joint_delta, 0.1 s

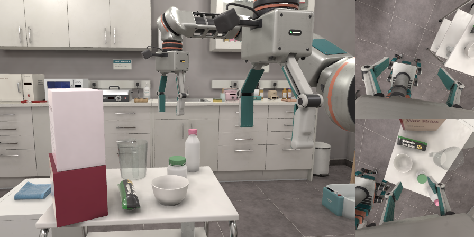R joints -16 129 26 84 156 -105 15, 559 -531 280, 3 -2 -100, 49 -87 3, 82. L joints 129 1 -91 80 -100 116 -138, 491 -61 286, 0 0 -100, 0 -100 0, 144. Torso joints 201. Camera 718 307 376, -21 -97 -15, -98 21 0

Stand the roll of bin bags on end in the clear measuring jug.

R425498557449467524367500 L500500500499500500499500
